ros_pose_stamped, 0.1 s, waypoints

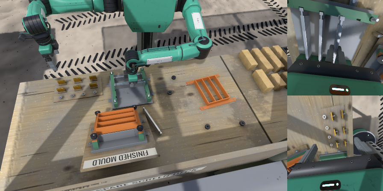R 539 -497 277, 0 0 -100, -98 -18 0, 110. L 558 -111 95, 1 -5 -100, 98 18 0, 10. Base. Camera 1188 -58 953, -54 2 -84, 1 100 1
right_pose: {position: {x: 0.5385, y: -0.4967, z: 0.2772}, orientation: {x: 0.769, y: -0.639, z: 0.000, w: 0.001}}
right_gripper: {position: 0.1100}
left_pose: {position: {x: 0.5580, y: -0.1110, z: 0.0946}, orientation: {x: 0.640, y: 0.768, z: -0.015, w: 0.019}}
left_gripper: {position: 0.0097}
base: {forward: 0.0000, left: 0.0000, turn_left: 0.000}

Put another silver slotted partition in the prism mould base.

right_pose: {position: {x: 0.5385, y: -0.4959, z: 0.2776}, orientation: {x: 0.769, y: -0.639, z: 0.000, w: 0.001}}
left_pose: {position: {x: 0.5572, y: -0.1091, z: 0.0853}, orientation: {x: 0.641, y: 0.768, z: -0.011, w: 0.014}}
left_gripper: {position: 0.0000}
